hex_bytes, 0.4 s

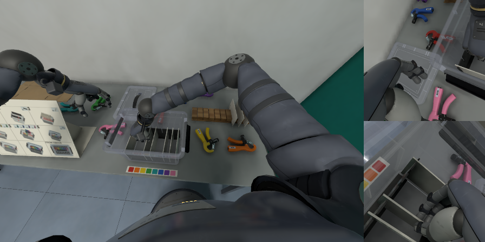R -177 539 280, 23 97 -2, -97 23 2, 0, tips 15 35 126, 21 47 121, 4 47 119, -10 40 66, -21 39 59. L -351 376 337, -12 98 -14, -61 -19 -77, 75, tips 15 -2 124, 24 -92 125, 6 -92 125, -10 -40 66, -21 -39 59. Base. Camera 621, 0 81 59, 100 0 0

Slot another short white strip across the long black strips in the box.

7FE806829800800800FFF7EB6F384080886283D7ED85683F800800800800800800800800800800800800385800800800800800800800800800800800800800800800800800800
